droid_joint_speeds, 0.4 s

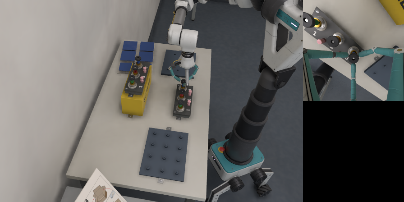R joints 52 63 -72 122 -113 85 -15, 348 -220 58, 0 0 -100, -31 -95 0, 35, tips 0 -24 167, 21 12 167, -21 12 168. Torso joints 481. Base. Camera 886 683 1063, -25 -63 -74, -94 35 2

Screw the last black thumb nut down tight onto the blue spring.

[0.14, 0.01, -0.16, 0.00, 0.02, -0.06, -1.99, 0.80, 0.000, 0.000, 0.000, 0.000, 0.000, 0.000, 0.000, 0.000, 0.000, 0.000, 0.000, 0.000, 0.000]
